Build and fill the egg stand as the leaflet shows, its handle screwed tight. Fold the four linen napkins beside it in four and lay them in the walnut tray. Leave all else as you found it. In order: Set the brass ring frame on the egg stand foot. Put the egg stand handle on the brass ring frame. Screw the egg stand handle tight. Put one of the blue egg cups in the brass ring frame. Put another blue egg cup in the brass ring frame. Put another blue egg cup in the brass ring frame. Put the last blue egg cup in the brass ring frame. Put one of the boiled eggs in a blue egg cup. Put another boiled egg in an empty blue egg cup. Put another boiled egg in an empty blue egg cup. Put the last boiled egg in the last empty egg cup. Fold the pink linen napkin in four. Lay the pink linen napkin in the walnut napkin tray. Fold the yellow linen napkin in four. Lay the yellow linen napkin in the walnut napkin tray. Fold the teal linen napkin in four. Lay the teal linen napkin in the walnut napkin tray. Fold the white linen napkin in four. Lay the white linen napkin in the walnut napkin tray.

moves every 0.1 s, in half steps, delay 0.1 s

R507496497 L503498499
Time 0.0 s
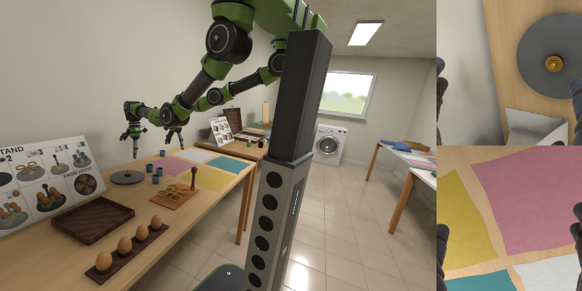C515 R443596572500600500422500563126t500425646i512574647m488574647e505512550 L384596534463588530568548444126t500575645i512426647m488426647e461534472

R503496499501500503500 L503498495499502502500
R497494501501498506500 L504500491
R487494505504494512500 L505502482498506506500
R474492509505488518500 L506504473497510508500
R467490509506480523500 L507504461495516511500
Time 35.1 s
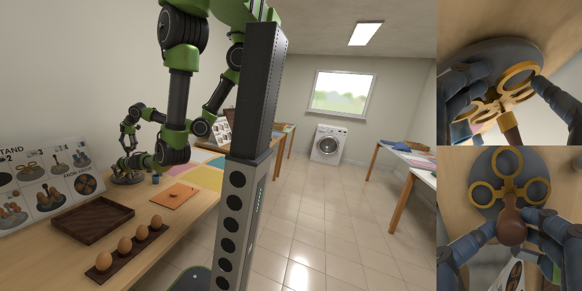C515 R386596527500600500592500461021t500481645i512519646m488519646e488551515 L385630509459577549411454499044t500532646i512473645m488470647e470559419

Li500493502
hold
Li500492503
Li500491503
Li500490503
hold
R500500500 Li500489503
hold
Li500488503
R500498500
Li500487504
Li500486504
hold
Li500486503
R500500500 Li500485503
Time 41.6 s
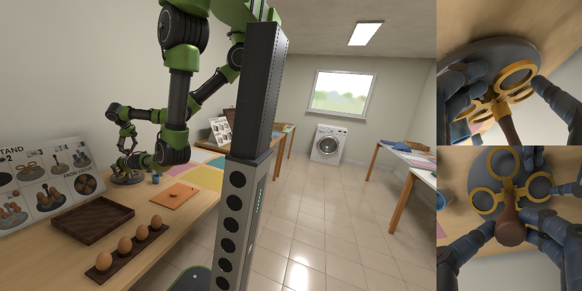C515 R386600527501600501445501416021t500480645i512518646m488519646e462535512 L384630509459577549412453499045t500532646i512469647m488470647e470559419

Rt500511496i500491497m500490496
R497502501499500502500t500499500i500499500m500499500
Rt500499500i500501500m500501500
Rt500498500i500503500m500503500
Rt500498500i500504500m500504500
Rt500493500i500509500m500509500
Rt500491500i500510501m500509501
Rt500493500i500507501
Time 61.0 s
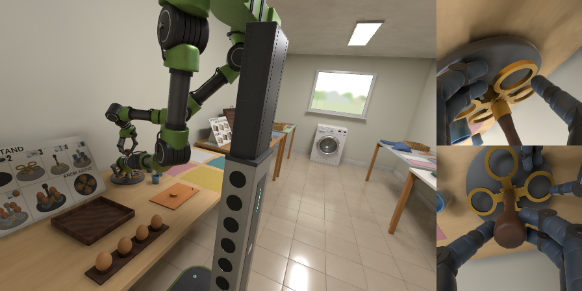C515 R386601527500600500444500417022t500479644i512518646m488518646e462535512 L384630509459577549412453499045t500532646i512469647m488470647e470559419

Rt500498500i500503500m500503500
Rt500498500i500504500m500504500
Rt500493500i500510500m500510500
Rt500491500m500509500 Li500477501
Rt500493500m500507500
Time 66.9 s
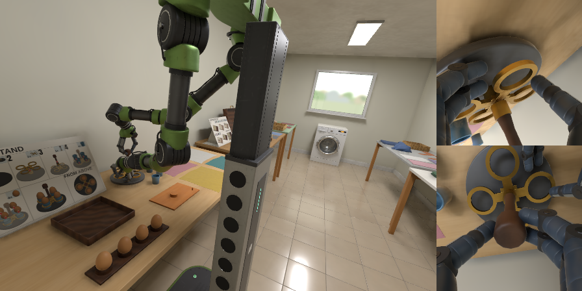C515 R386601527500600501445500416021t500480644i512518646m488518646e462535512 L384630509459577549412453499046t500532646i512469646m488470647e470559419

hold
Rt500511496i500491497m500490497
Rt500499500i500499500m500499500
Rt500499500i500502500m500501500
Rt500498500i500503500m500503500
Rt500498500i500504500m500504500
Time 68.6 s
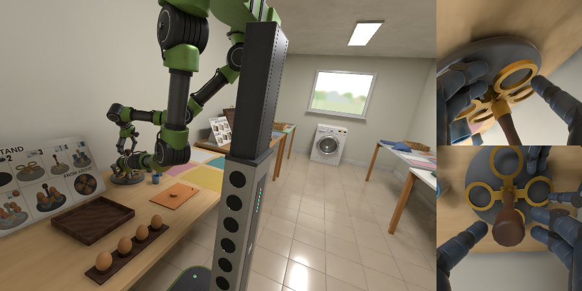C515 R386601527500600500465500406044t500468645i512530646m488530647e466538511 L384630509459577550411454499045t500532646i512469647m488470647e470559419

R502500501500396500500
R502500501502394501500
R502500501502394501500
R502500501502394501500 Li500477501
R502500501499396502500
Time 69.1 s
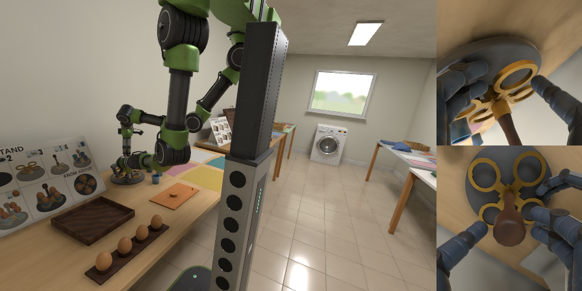C515 R386601527501600500540500408044t500468645i512530646m488530647e478547512 L384630509459577549411454499045t500532646i512469647m488470647e470559419

R502500501499396502500
R501500503499406502500
R501500503501422503500
R501498503501446503500
R502500501500470500500
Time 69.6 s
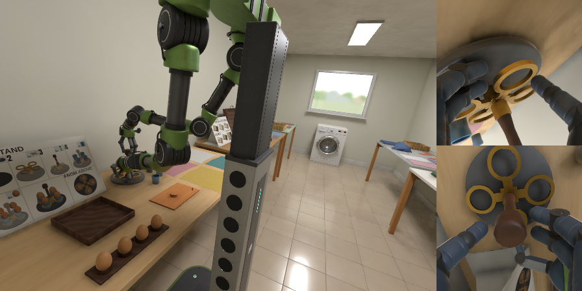C515 R386601527500600500590500457044t500468645i512530646m488530647e487551514 L384630509459577549411453499045t500532646i512469647m488470647e470559419

hold
hold
Rt500504500i500496500m500495500
hold
Rt500504500i500496500m500495500
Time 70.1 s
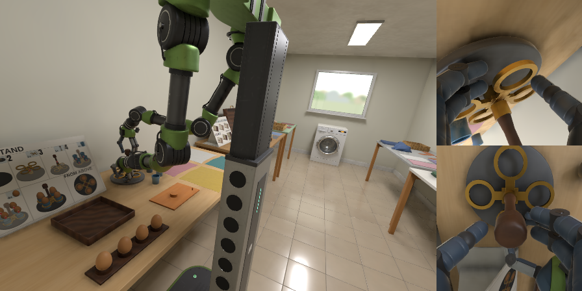C515 R386601527500600500595500469043t500469645i512529646m488530647e488551515 L384630509459577549411454499045t500532646i512469647m488470647e470559419

Rt500504500i500496500m500495500
Rt500504500i500496500m500495500
Rt500504500i500496500m500495500
Rt500504500i500496500m500495500
Rt500504500i500496500m500495500 Li500477501
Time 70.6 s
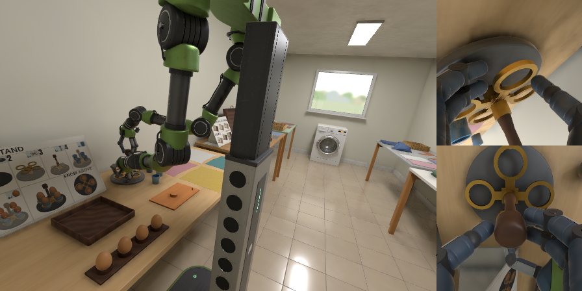C515 R386601527500600500595500469030t500476645i512523646m488522647e488551515 L384630509459577549411453499045t500532646i512469647m488470647e470559419

Rt500504501i500496501m500500499
Rt500499501i500496501m500501500
Rt500504498i500498499m500495498
Rt500513495i500491497m500487497
Rt500517493i500488495m500484495
hold
R500498500500508500500t500516494i500488496
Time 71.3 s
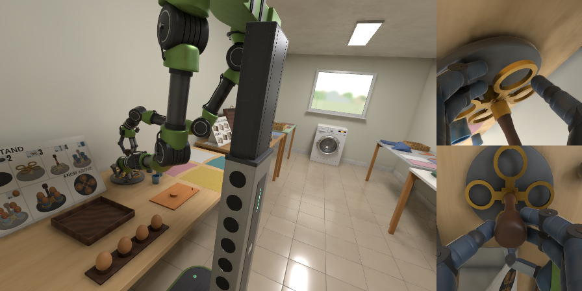C515 R386601527500600500595500469022t500479645i512519646m488519646e488551515 L384630509459577549412453499046t500532646i512469646m488470647e470559419

R500498500500522500500
R500498500500542500500
R502498501502564501500
R500498500502580501500
R501500498502588501500t500518493i500486495m500484495
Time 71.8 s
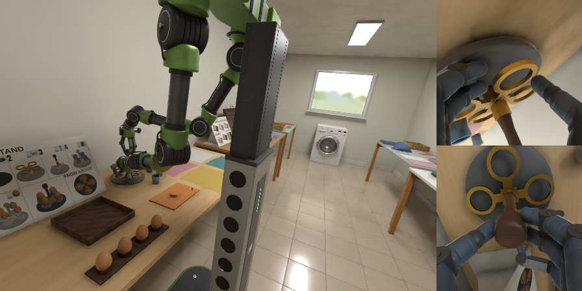C515 R386601527501600500584499445022t500480645i512519646m488519646e487551514 L384630509459577549412453499046t500532646i512469646m488470647e470559419

R500498500500590500500
R500498500500590500500t500520492i500484494m500482494 Li500478502
R500498500500590500500t500523490i500483493m500481493
R500498500502590501500
R500498500502590501500
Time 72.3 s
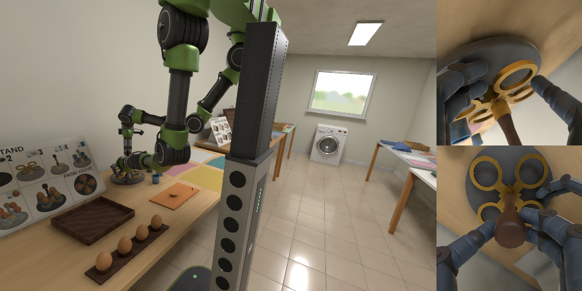C515 R386601527500600499533499406021t500480644i512519646m488519646e479547512 L384630509459577549412453499046t500532646i512469646m488470647e470559419

R498498499501590498500t500522490
R498498499501590498500
R498498499501590498500
R498498499500582500500
R498498499500568500500
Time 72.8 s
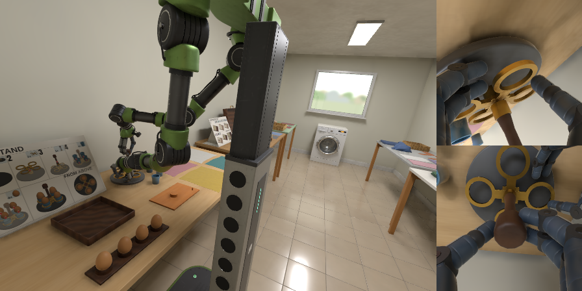C515 R386601527500600501469500405021t500480644i512518646m488518646e468540511 L384630509459577549412453499046t500532646i512469646m488470647e470559419

R498498499498548499500
hold
hold
R498498499500502500500
hold
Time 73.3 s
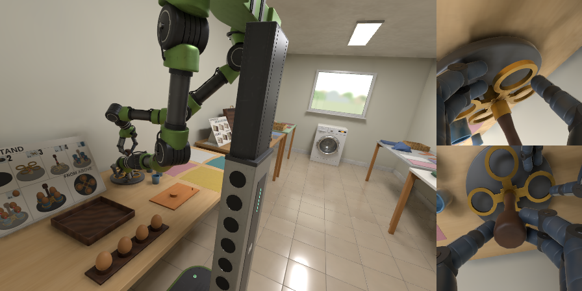C515 R386601527500600500444500417021t500480644i512518646m488518646e462535512 L384630509459577549412453499046t500532646i512469646m488470647e470559419

hold
Rt500517493i500487495m500486495
Rt500506498i500496499m500495499
Rt500499500i500501500m500501500
Rt500498500i500502500m500502500
Rt500498500i500504500m500504500
Rt500497500i500504500m500505500
R502500501t500491500i500509500m500510500
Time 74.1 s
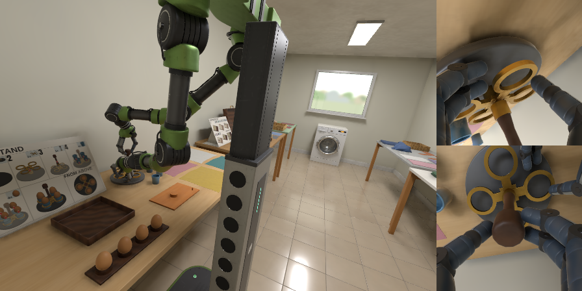C515 R386601527500600501444501417028t500476645i512521646m488521647e461534512 L384630509459577550412453499046t500532646i512469646m488470647e470559419

Rt500490500
Rt500495500i500506500 Li500478503
Rm500503500
R502500501500498500500
R502500501500484500500 Li500478502
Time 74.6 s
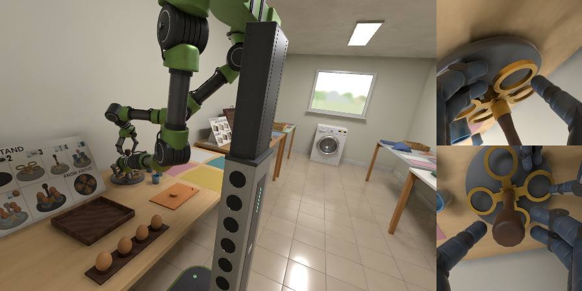C515 R386601527500600501444500417045t500468645i512530646m488530647e461534512 L384630509459577550411454499045t500532646i512469647m488470647e470559419

R500500500500464500500
R501500498500436500500
R501500498500414500500
R502500501500400500500
R502500501500396500500
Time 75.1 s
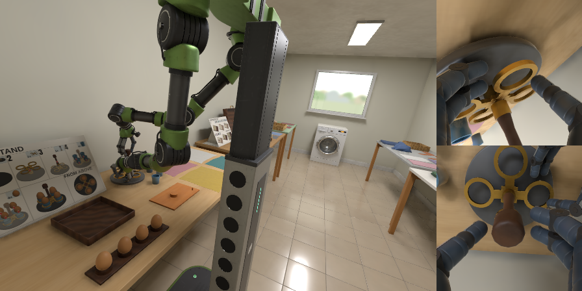C515 R386601527500600500479500402045t500468645i512530646m488530647e467539511 L384630509459577550411454499045t500532646i512469647m488470647e470559419

R502500501500396500500
R502500501500396500500
R502500501499396502500
R502500501499396502500 Li500477501
R502500501499396502500
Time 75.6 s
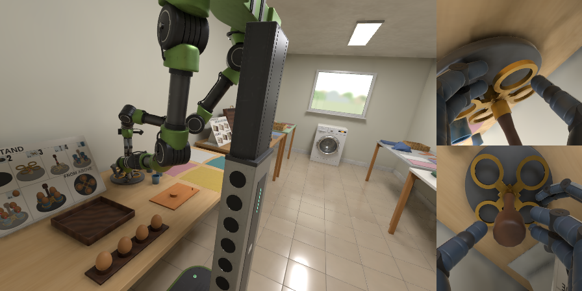C515 R386601527501600500553499415045t500468645i512530646m488530647e479547512 L384630509459577550411454499045t500532646i512469647m488470647e470559419

R501500503501398503500
R501498503501412503500
R501498503501432503500
R502498501500458500500
R502500501500480500500
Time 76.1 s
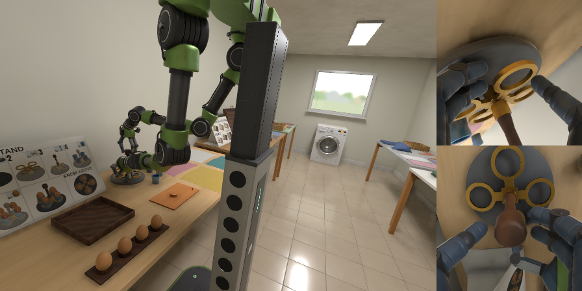C515 R386601527500600500593500464045t500468645i512530646m488530647e488551514 L384630509459577549411453499045t500532646i512469647m488470647e470559419

hold
Rt500503500i500497500m500496500
R500500500t500504500i500496500m500495500
Ri500496500m500495500
Rt500504500i500496500m500495500
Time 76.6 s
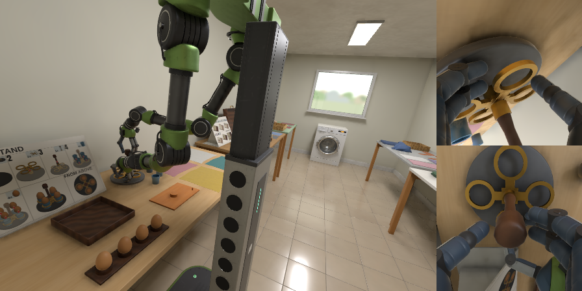C515 R386601527500600500595500469039t500471645i512527646m488527647e488551515 L384630509459577549411453499045t500532646i512469647m488470647e470559419

Rt500504500i500496500m500495500
Rt500504500i500496500m500495500
Rt500504500i500496500m500495500
Rt500504500i500496500m500495500
Rt500504501i500496501m500499500
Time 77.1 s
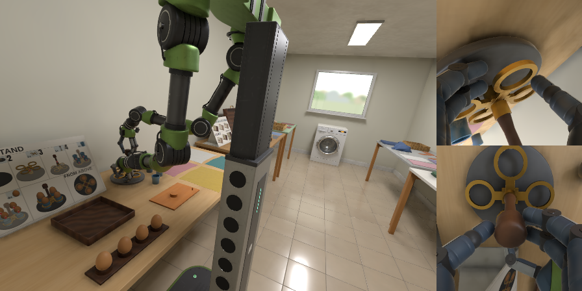C515 R386601527500600500595500469028t500476645i512522646m488521647e488551515 L384630509459577549411453499045t500532646i512469647m488470647e470559419

Rt500504501i500496501
Rt500503499i500498499m500495498
Rt500511495i500491496m500488496
R500500500500502500500t500516493i500487495m500484495
R500500500500514500500
R500498500500530500500
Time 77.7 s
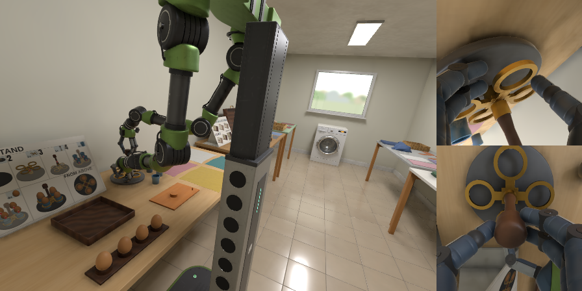C515 R386601527500600500595500468022t500480645i512519646m488519646e488551515 L384630509459577549411453499046t500532646i512469647m488470647e470559419

R502498501500554500500t500515494i500488496
R500500500500574500500
R500500500502586501500 Li500477501
R501500498502590501500
R500498500502590501500t500518493i500486495m500484494
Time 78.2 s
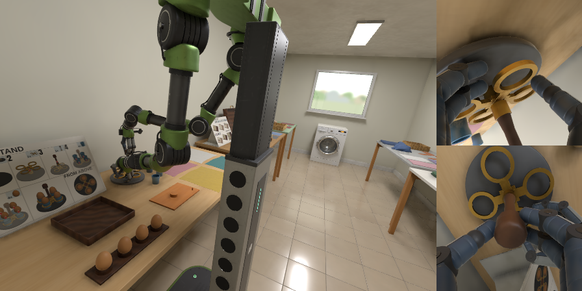C515 R386601527500600500572500430022t500480644i512519646m488519646e485550513 L384630509459577549411453499046t500532646i512469646m488470647e470559419

R500498500500590500500t500520491i500484494m500482493
R500498500500590500500t500522490i500483493m500480492
R500498500500590500500
R501498498500590500500
R498498499501590498500
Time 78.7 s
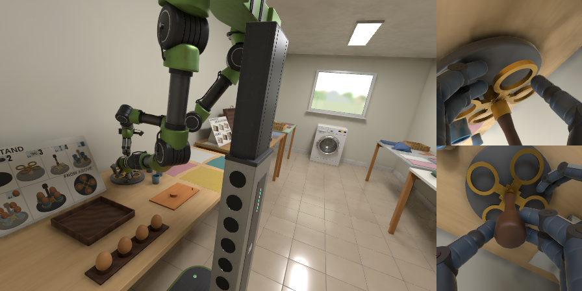C515 R386601527500600500514500401021t500480644i512519646m488519646e476545511 L384630509459577549412453499046t500532646i512469646m488470647e470559419

R498498499501590498500
R498498499501588498500
R498498499500576500500
R498498499500560500500
R498498499500536500500
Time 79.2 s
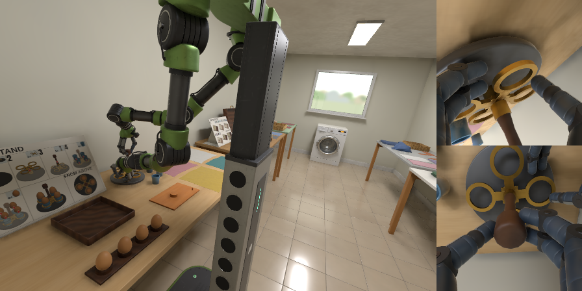C515 R386601527500600500454500411021t500480644i512518646m488518646e465537512 L384630509459577549412453499046t500532646i512469646m488470647e470559419

hold
hold
Li500478502
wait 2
Rt500512496i500491497m500490497
Rt500501500i500499500m500499500
Rt500499500i500501500m500501500
Rt500498500i500503500m500503500
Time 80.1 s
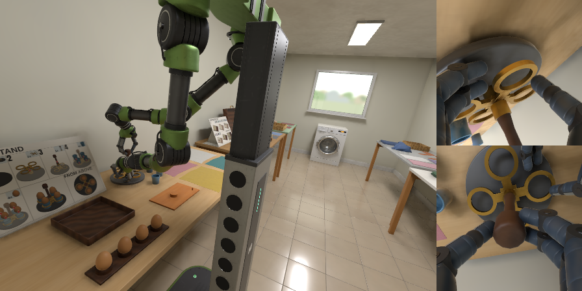C515 R386601527500600501444501417024t500478645i512519646m488519646e462535512 L384630509459577550412453499046t500532646i512469646m488470647e470559419

Rt500497500i500504500m500504500
Rt500493500i500509500m500510500
Rt500491500i500509500m500510500
Rt500494500
Rt500498500
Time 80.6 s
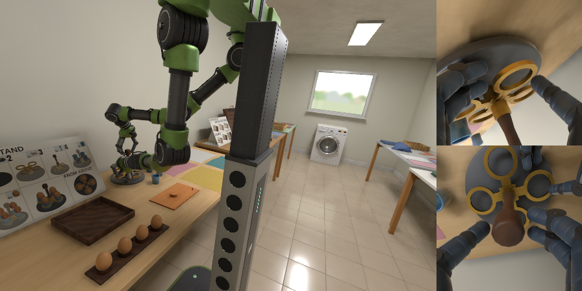C515 R386601527500600501444500417041t500469645i512528646m488528647e461534512 L384630509459577550411453499046t500532646i512469646m488470647e470559419

hold
R502500501498492499500
R502500501498474499500 Li500478503
R502500501500450500500
R503500499500424500500
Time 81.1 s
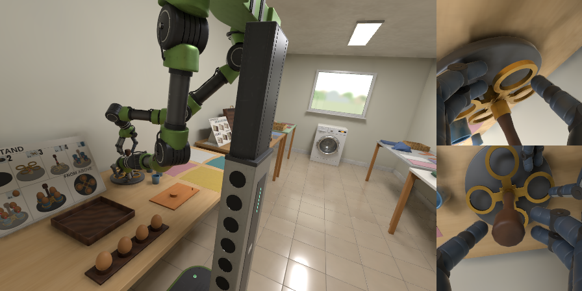C515 R386601527500600500451500413044t500469645i512530646m488530646e462535512 L384630509459577550411453499046t500532646i512469646m488470647e470559419

R503498499500408500500
R502500501500398500500
R502500501500396500500
R502500501501394503500 Li500477502
R502500501501396503500
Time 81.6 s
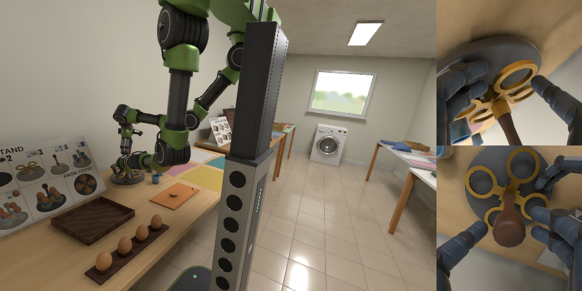C515 R386601527501600500517499402044t500469645i512530646m488530646e473543511 L384630509459577550411454499045t500532646i512470647m488470647e470559419

R502500501501396503500
R502500501500396500500 Li500477501
R501498503500394500500
R501498503499404502500
R501500503501420503500
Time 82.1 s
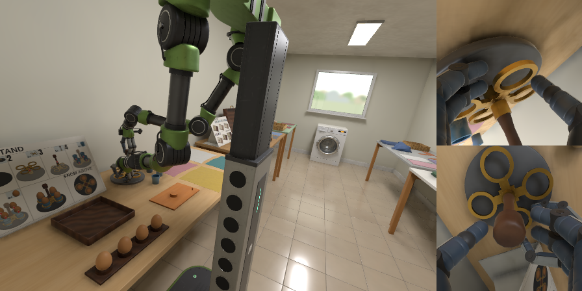C515 R386601527501600500581499442044t500469645i512530646m488530646e485550513 L384630509459577550411454499045t500532646i512469647m488470647e470559419

R499500502501446503500
R500500500
R500498500
hold
R502500501500498500500t500504500i500496500m500495500
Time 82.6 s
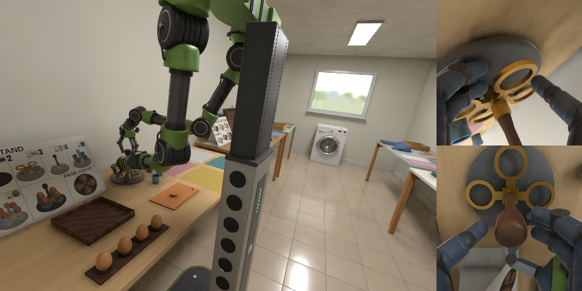C515 R386601527500600500595500469044t500469645i512530646m488530646e488551515 L384630509459577549411453499045t500532646i512469647m488470647e470559419

hold
Rt500504500m500495500
Rt500504500i500496500m500495500
Rt500504500m500495500
Rt500504500i500496500m500495500
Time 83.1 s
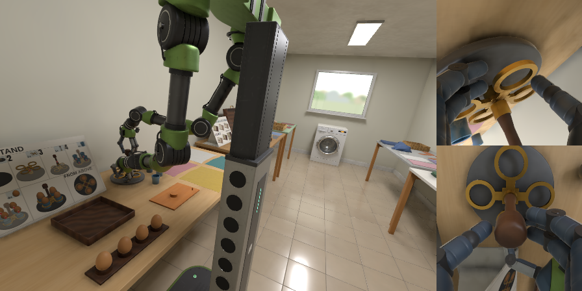C515 R386601527500600500595500470034t500474645i512525646m488524646e488551515 L384630509459577549411453499045t500532646i512469647m488470647e470559419

Rt500504500i500496500m500495500
Rt500504500m500495500
Rt500504501i500497501m500501500
Rt500499501i500497501m500501500
Rt500498500i500496501
Rt500505498i500497499m500495499
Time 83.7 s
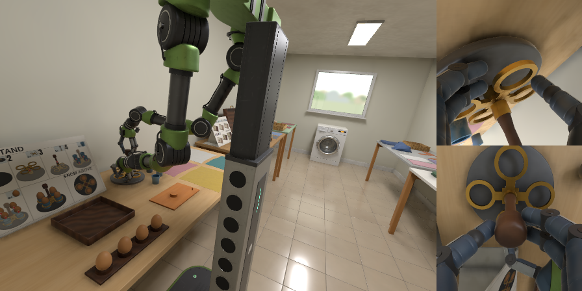C515 R386601527500600500595500470026t500478646i512521647m488522647e488551515 L384630509459577549411453499045t500532646i512469647m488470647e470559419

Rt500515495i500491497m500489497
Rt500516494i500490496m500488496
R500500500500508500500t500517494i500488496m500487496 Li500477501
R501500498500522500500t500517493i500487495m500486495
R501500498500544500500
R501500498500566500500t500518493
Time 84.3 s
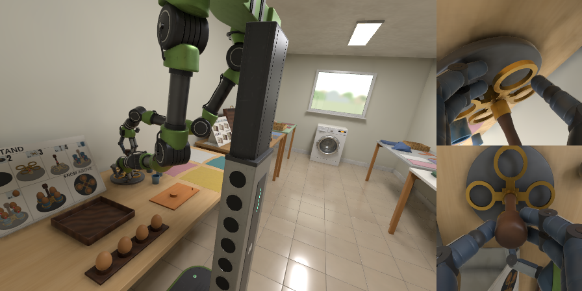C515 R386601527500600500594500466022t500480645i512519646m488520646e488551515 L384630509459577549411454499046t500532646i512469646m488470647e470559419

R501498498500580500500t500520492i500485494m500484494
R501498498500588500500t500522490i500483493m500482493
R501498498500590500500t500523490m500481493
R501498498500592500500
R499498497500592500500
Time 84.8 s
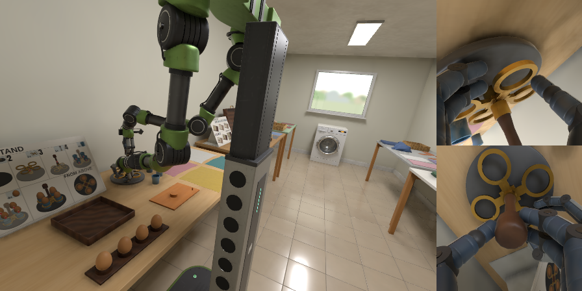C515 R386601527500600500562500422021t500480645i512519646m488519646e483549513 L384630509459577549412453499046t500532646i512469646m488470647e470559419

R499498497502592501500 Li500477502
R499498497502590501500
R499498497500590500500
R498498499500590500500
R498498499500592500500
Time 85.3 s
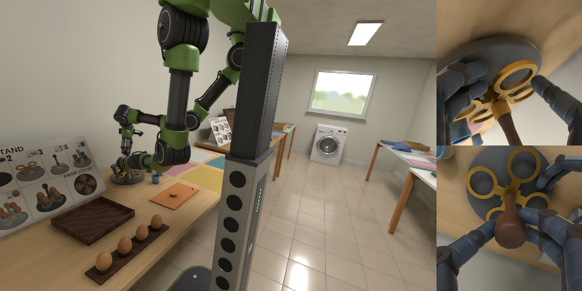C515 R386601527499600500501500400021t500480645i512519646m488519646e473543511 L384630509459577549412453499046t500532646i512469646m488470647e470559419

R498498499501584498500
R498498499501570498500
R498498499500548500500
R498498499500526500500
hold
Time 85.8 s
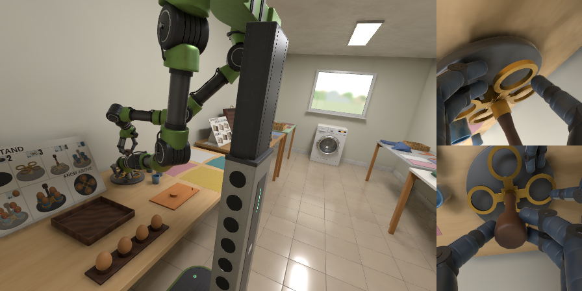C515 R386601527500600501448501414021t500480645i512519646m488519646e463536512 L384630509459577549412453499046t500532646i512469646m488470647e470559419

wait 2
Rt500518493i500487496m500486495
Rt500506498i500496499m500495499
Rt500499500i500501500m500501500
Rt500498500i500502500m500502500
Rt500498500i500503500m500504500
Rt500497500i500504500m500505500 Li500478503
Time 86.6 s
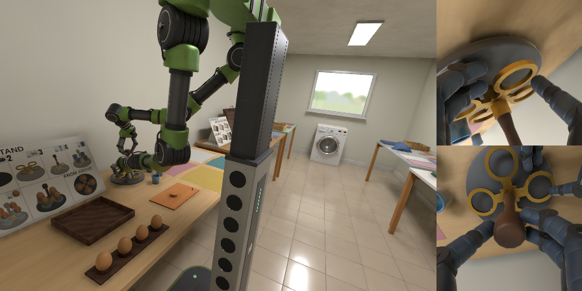C515 R386601527500600501444501417026t500477645i512520646m488520646e462535512 L384630509459577550412453499046t500532646i512469646m488470647e470559419

Rt500492500i500509500m500509500
Rt500490500
Rt500494500
Rt500498500i500503500
R502500501500498500500
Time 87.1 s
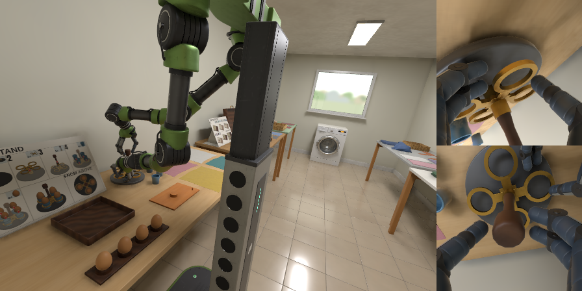C515 R386601527500600501445501417044t500468645i512529646m488529646e462535512 L384629509459577550411454499046t500532646i512469647m488470647e470559419

R500500500500484500500
R500500500500464500500 Li500478502
R500500500498436499500
R502500501498416499500
R502500501500402500500 Li500478501
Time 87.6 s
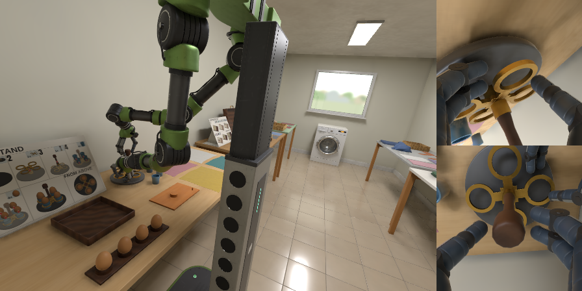C515 R386601527500600500460500408045t500468645i512530646m488530646e464537511 L384629509459577550411454499045t500532646i512469647m488470647e470559419

R502500501501396503500
R502498501501394503500
R502498501500394500500
R502500501500396500500
R502500501500396500500
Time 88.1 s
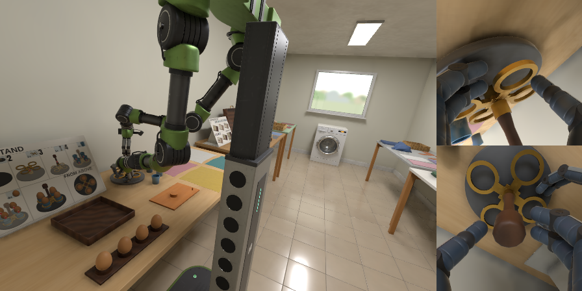C515 R386601527500600500533500405045t500468645i512530646m488530646e477546512 L384630509459577550411454499045t500532646i512469647m488470647e470559419

R502500501501396503500
R502500501501398503500
R502500501501412503500
R501500503499432502500
R501500503499458502500
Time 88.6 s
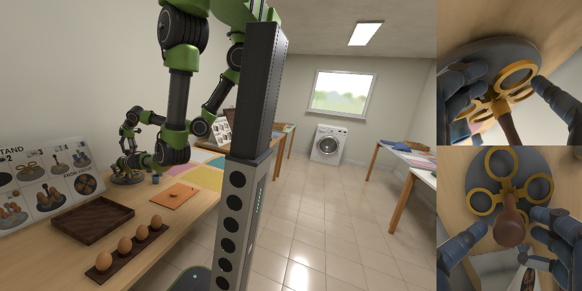C515 R386601527500600500588500453045t500468645i512530646m488530646e487551514 L384630509459577550411454499045t500532646i512469647m488470647e470559419

hold
hold
Rt500504500i500496500m500496500
Rt500505500i500495500m500495500
hold
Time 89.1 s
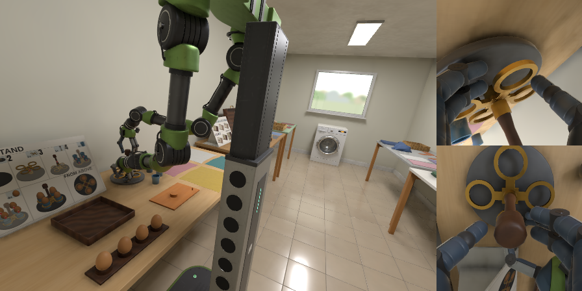C515 R386601527500600500595500470044t500469645i512530646m488530646e488551515 L384630509459577549411454499046t500532646i512469647m488470647e470559419

Rt500505500i500496500m500495500
Rt500504500i500496500m500495500
Rt500504500i500496500
Rt500504500i500496500m500495500
Rt500504500i500496500m500496500
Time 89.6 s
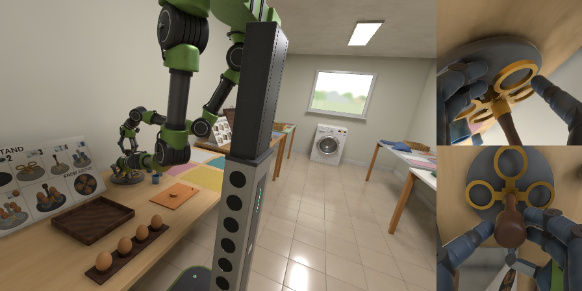C515 R386601527500600500595500469029t500476645i512523646m488522646e488552515 L384630509459577549411454499046t500532646i512469647m488470647e470559419

Rt500504500i500496500m500495500
Rt500499500i500496500m500501500
Rt500505499i500497499m500496499
R500500500t500514495i500491497m500489496
Rt500522491i500485494m500483494
Rt500517493i500488496m500487495
R501498498500502500500i500488496m500486496
R501498498500514500500m500486495
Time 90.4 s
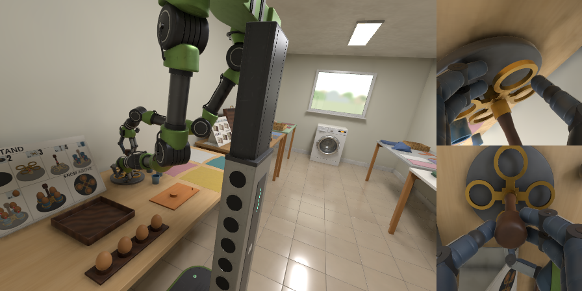C515 R386601527500600500595500469022t500480645i512519646m488519646e488551515 L384630509459577549411454499046t500532646i512469646m488470647e470559419

R501498498500532500500
R501500498500554500500t500518493i500487495m500485495
R501500498500574500500t500519493i500486495
R501500498500586500500t500521491i500484494m500483494
R501498498500590500500t500523490i500482494m500481493
